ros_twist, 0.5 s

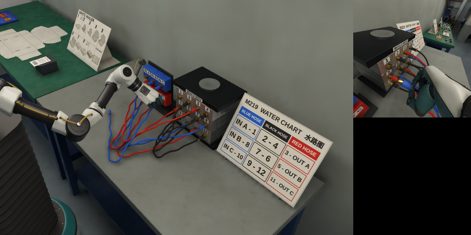R 443 -675 1040, 43 -15 -89, -33 -95 0, 0, tips 17 35 106, 19 56 108, 6 46 62, -10 44 56, -22 42 50. Base. Camera -730 -1210 2010, 72 27 -64, 36 -93 1

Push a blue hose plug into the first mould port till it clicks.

twist: {linear: {x: 0.041, y: -0.084, z: -0.054}, angular: {x: -0.05, y: -0.09, z: -0.26}}
gripper: {position: 0.000}
thumb: {thumb_x: 0.002, thumb_y: 0.016, thumb_z: -0.012}
index: {index_x: 0.004, index_y: -0.015, index_z: -0.012}
middle: {middle_x: 0.000, middle_y: 0.000, middle_z: 0.000}
ring: {ring_x: 0.000, ring_y: 0.000, ring_z: 0.000}
little: {little_x: 0.001, little_y: -0.002, little_z: 0.002}
cmd_vel: {linear: {x: 0.000, y: 0.000}, angular: {z: 0.000}}
